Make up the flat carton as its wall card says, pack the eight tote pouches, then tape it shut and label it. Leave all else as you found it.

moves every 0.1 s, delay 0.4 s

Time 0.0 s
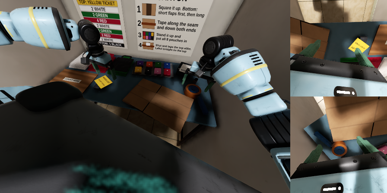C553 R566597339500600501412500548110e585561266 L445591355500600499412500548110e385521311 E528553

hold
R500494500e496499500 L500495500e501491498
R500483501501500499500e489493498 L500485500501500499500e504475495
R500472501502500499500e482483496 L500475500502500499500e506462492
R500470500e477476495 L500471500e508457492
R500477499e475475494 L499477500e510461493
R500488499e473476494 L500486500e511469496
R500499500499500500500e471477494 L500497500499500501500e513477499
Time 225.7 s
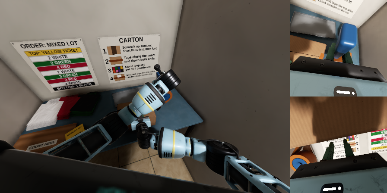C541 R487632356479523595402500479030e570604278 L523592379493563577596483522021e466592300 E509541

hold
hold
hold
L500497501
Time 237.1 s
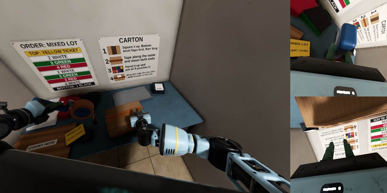C541 R487621356479523595402500478030e572599281 L393589334510547587568432529021e381610225 E509541

R501502510504497508500 L501458540507478478500e504486562
R501499505504498508500 L502466535508478478500e513490556
R503500500503498507500 L504479530508479478500e522498548
R503500496503498506500 L506488525508479478500e530504542
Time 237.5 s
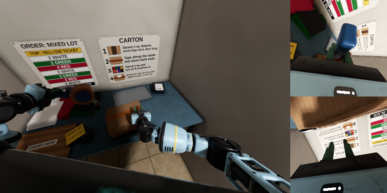C542 R487621362474515595404492475030e571600280 L392572349500541591546419536021e377605251 E509541

R505499492503498505500 L508497520508479478500e536509535
R506498487502499504500 L510505517508478477500e541513529
R506499484502499503500 L512515513508478477500e544516521
R506500481 L515521509508479478500e545518514
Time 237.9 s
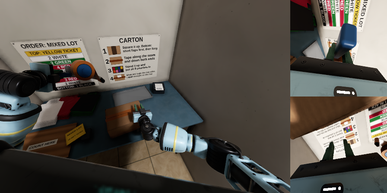C541 R488621364469507595406482471030e573602278 L393559364478534592500406535021e385602273 E509541

R507500479501500501500 L517528506508479479500e547520507
R508499476 L519535503508479479500e548520502
R508498475500500500500 L522539501508479479500
R508499474499500499500 L525545500508479478500
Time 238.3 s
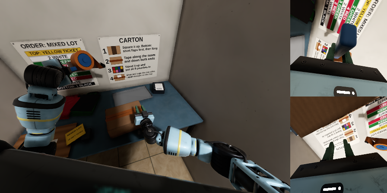C541 R490621358468502595407479469030e578605275 L398564371459535584460410518021e403608283 E509541

R508499473499501498500e514503492 L528548499508479478500
R508500474498501497500 L528549498507481480500
R505499484 L518531498505488488500
L507509499
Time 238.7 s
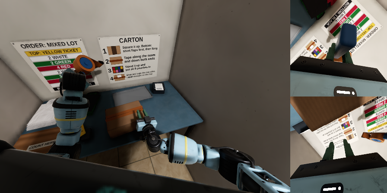C541 R494620347468503595407479469030e584607270 L407581372445543572432427491021e424616283 E509541

R500500499
hold
R500501500 L500499500502500502500
hold
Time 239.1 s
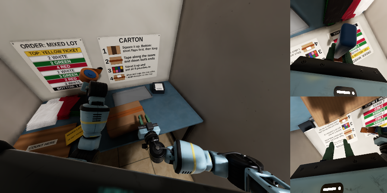C541 R495620340469505595407481470030e587608268 L414594371441550563423443473021e437619280 E509541

B501499497
B504497488
B507495474
L502499501 B510492460
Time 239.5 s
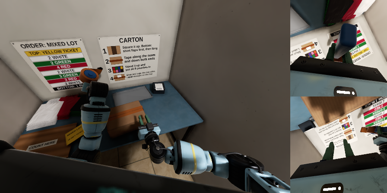C541 R496620340469505595407481470030e587608268 L415594371440549563423442473021e437619279 E509541

B513488448
B516486439
B518484432
B519483427
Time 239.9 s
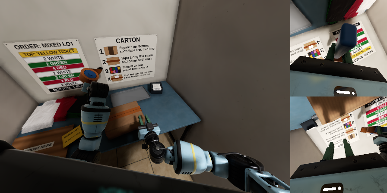C541 R496620340469505595407481470030e589608267 L415594371440549564423442473021e439619281 E509541

B519483424
B519483424
B519483428
B517485434
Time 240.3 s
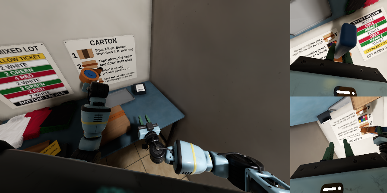C541 R496620340469505595407481470030e589608267 L415594371440549563423442473021e439619282 E509541

L500498499501500501500 B515487441
B512489452
B509492465
L499499499502500501500 B506495477
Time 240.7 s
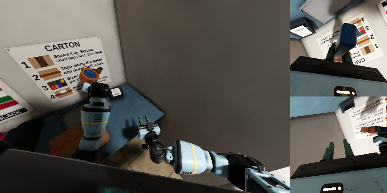C542 R496620340469505595407481470030e589608267 L415594371440549563423442473021e439619281 E509541

L499499499
hold
hold
hold
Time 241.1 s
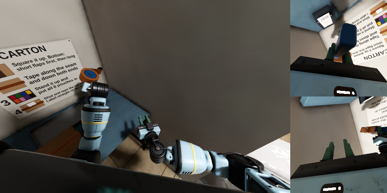C542 R495620340468505595407480470030e587608268 L414594371440549563424441473021e436619279 E508541

hold
hold
R503499490499500498500 L514520499504492493500
R506499480498501496500 L528542499507484485500
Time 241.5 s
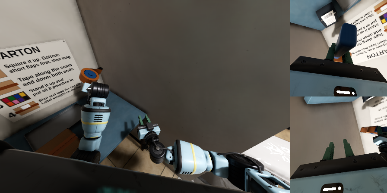C541 R496620340469505595407481470030e587608268 L415594371440549563424441473021e437619279 E509541

R508500476498502495500 L538552499507482482500
R508499478498502495500e507501495 L538549500507483482500
R507499479497502494500e506499497 L538550501507484483500
R506499481497502494500 L540549503507484483500e526494498
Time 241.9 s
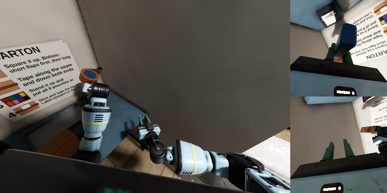C541 R497620337469507595406482470030e589608267 L418600371438552560422448465021e444620277 E509541

R506500483497502493500 L542548504507484483500e515494504
R507501485496502493500 L542545505507484484500e506493509
R506501487496502493500 L544544506507485485500e506491512
R505500489497502493500 L542539507506486486500e508488514
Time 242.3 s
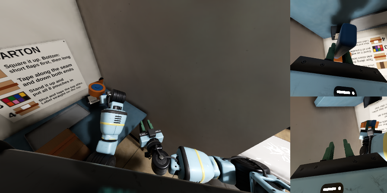C541 R499619328473513595404489474030e591609265 L434623371439564548425473440021e458619275 E509541

R503501493498502495500 L526524504504491491500e506492509
L509506501e502498503
hold
hold
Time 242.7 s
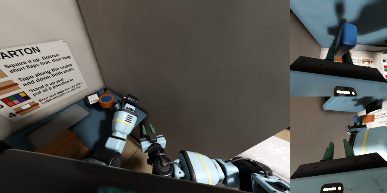C541 R502620321477521595403498477030e592609264 L453642374445574539438495422021e462614280 E509541

hold
hold
L499499500500500502500
L498499500
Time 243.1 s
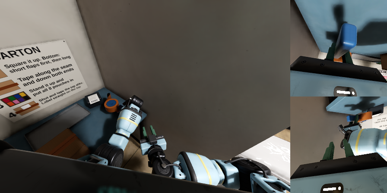C541 R502620320479522595402500478030e591609265 L458646374448577537442501418021e462614281 E509541

hold
hold
L500499499
hold
L501509499
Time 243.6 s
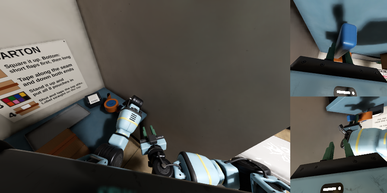C541 R502620320479522595402500478030e591609264 L457646374448577537442500418021e462614281 E509541

L502526497
L502534496
L501526498
L500514500501500500510
L500506499500500500508
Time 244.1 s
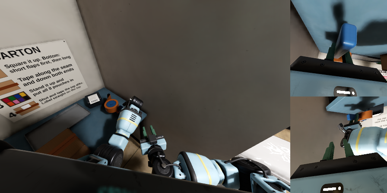C541 R502620320479522595402500478030e591609265 L457652374448577537442500418021e462614280 E509541

hold
R500500500 L500501499
L498500502499499499500
L496500505498497496500
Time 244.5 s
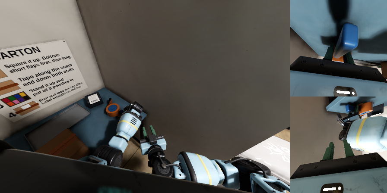C541 R502620320479522595402500478030e591609265 L458659374448577537442500418029e461615280 E509541

L496500508497494494500
L497499510496491494500
L499498511497489495500
L500498511498488495500
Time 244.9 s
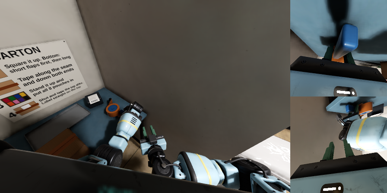C541 R502620320479522595402500478030e591609265 L457660374449579535444500417029e461614281 E509541

L500499508498491496500
hold
L500500501500499500500
hold
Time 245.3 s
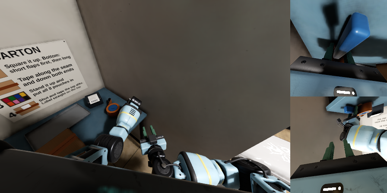C541 R502620320479522595402500478030e591609265 L456659378451584523457500410029e462605292 E509541

hold
L500499500500500500516
hold
hold
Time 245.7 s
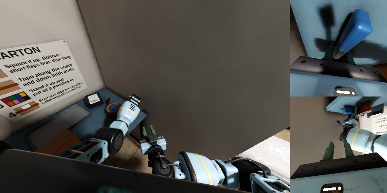C541 R502620320479522595402500478030e591609265 L456659380451585521461500408029e462602295 E509541

hold
L501491500
L501476500
L500464501
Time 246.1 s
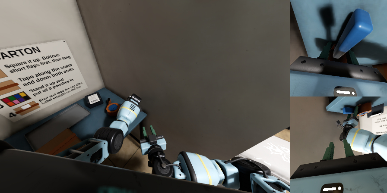C541 R502620320479522595402500478030e591609265 L456659379451585521461500408045e462602295 E509541

L500461500
L500469500
L500485500
hold
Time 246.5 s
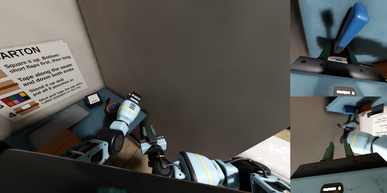C541 R502620320479522595402500478030e591609265 L457650380451585521460500408045e463602293 E509541

hold
hold
R510506511489500507500 L494492496
R518512520479500514500 L488486493
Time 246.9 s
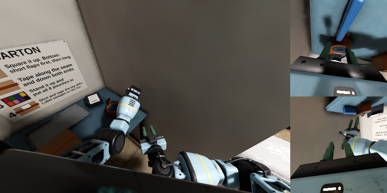C541 R502620320479522595402500478030e591609265 L457642379452585521460500408045e464602293 E509541

R516511519476502519500e520488500 L488487494500500499500
R509509512477505520500e511493501 L491491497
R504506509479507520500e505498500 L493495501
R503505508481508521500e504501497 L495498503499500499500
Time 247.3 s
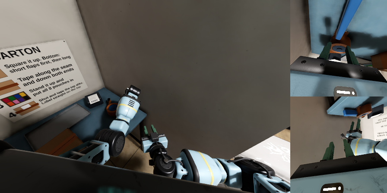C541 R506622325476534591403487479030e596607264 L454639378452585521460500408045e463604292 E509541

R506505510482509522500e505502494 L497499505
R509506512483511523500e506503491 L499500505
R514507516485512524500e508503489 L500501505
R517508518488511522500e510502488 L499501505500499499500
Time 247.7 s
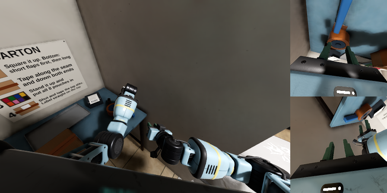C541 R509625329470553579411454497030e599605263 L451637378453586520460500408045e462604292 E509541

R512506512493507514500 L499502504
L500500502
hold
hold
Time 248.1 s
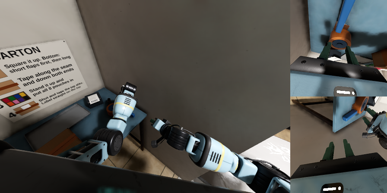C541 R515628336463558572434429523030e602607259 L451637380454586520461500408045e461602294 E509541

hold
hold
R499500500
L501500500
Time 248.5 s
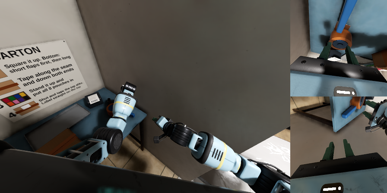C541 R516629337462558572438426526030e603607258 L451637380454586520461500408045e461602295 E509541

R499500500
hold
L500500500
hold
B500501501
